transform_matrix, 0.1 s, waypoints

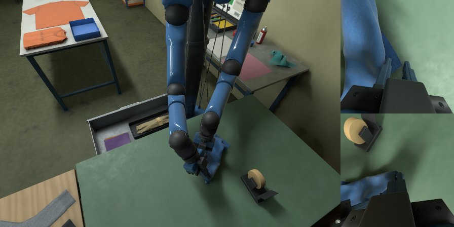R 712 -281 263, 45 43 -78, 66 -75 -3, 2. L 589 -247 183, 25 -19 -95, -63 -78 0, 29. Base. Camera 914 -516 1007, -59 20 -78, 30 95 2
right matrix: 0.597 0.665 0.449 0.712 0.505 -0.746 0.433 -0.281 0.623 -0.032 -0.782 0.263; gripper: 0.002
left matrix: 0.738 -0.628 0.245 0.589 -0.597 -0.778 -0.195 -0.247 0.313 -0.003 -0.950 0.183; gripper: 0.029
base: 0.000 0.000 0.000

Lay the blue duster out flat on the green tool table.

right matrix: 0.597 0.665 0.449 0.712 0.505 -0.746 0.433 -0.280 0.623 -0.032 -0.782 0.264; gripper: 0.005
left matrix: 0.738 -0.629 0.245 0.594 -0.598 -0.777 -0.195 -0.240 0.313 -0.002 -0.950 0.182
base: 0.000 0.000 -0.001
